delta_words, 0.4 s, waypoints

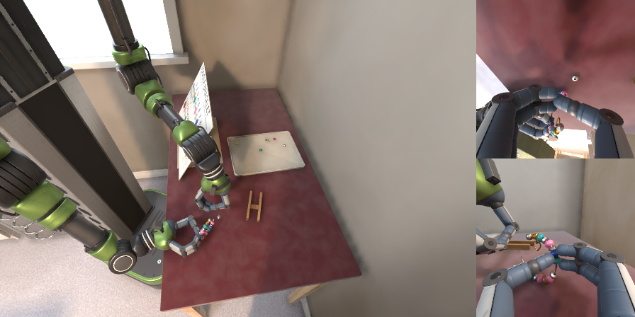R -98 678 250, 99 -9 -6, -7 -8 -99, 4, tips 0 -11 129, 12 10 131, -12 11 131. L -78 678 340, -21 93 -29, 96 15 -22, 0, tips 0 6 128, 12 -5 130, -12 -4 130. Base. Camera 732, 2 77 64, 100 -2 0

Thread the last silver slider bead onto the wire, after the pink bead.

R left 1 up 7 near 1 close 4t500503499i500497498m500493496 L left 1 up 8 near 1t500500499i500500499m500500499 B500500500
